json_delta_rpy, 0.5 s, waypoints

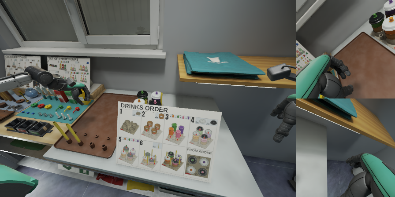R 426 -284 295, 0 0 -100, 89 -46 0, 96, tips 15 -12 123, 21 106 124, 4 106 125, -13 107 122, -28 104 102. L 467 483 212, 1 1 -100, -100 -4 -1, 21, tips 15 -28 125, 23 -65 126, 6 -64 125, -10 -40 66, -21 -40 59. Base. Camera 124 25 553, 77 23 -59, 27 -96 -2

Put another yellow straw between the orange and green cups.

{"right": {"position": {"x": 0.2, "y": -0.3, "z": -0.1}}, "left": {"position": {"x": -132.0, "y": -2.5, "z": -16.6}, "rotation": {"roll": 0.0, "pitch": 0.5, "yaw": 2.8}, "thumb": {"thumb_x": 0.1, "thumb_y": 0.2, "thumb_z": 0.0}, "index": {"index_x": 0.0, "index_y": 0.1, "index_z": 0.0}, "middle": {"middle_x": 0.0, "middle_y": -0.2, "middle_z": 0.1}, "ring": {"ring_x": -0.1, "ring_y": -0.1, "ring_z": -0.8}, "little": {"little_x": 0.2, "little_y": 0.0, "little_z": 0.1}}}
